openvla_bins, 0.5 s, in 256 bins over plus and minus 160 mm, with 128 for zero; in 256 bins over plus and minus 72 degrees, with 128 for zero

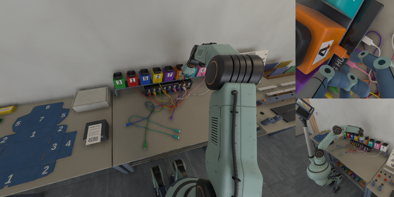R 285 -173 803, -4 36 93, 21 91 -35, 27, tips 0 28 102, 15 9 146, -15 9 147. Base. Camera 644, 0 -66 -75

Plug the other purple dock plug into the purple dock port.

103 173 81 129 88 84 48 128 128 128 128 127 129 128 128 128 128 128 128
